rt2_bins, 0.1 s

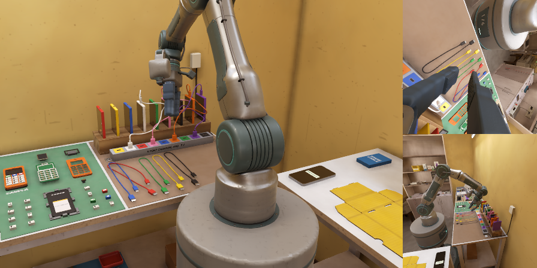R 443 169 189, -55 4 -83, -76 39 52, 24. Base. Camera -764 212 622, 91 -11 -39, -11 -99 3

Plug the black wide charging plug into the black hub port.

0 121 126 122 118 135 121 186 128 128 128
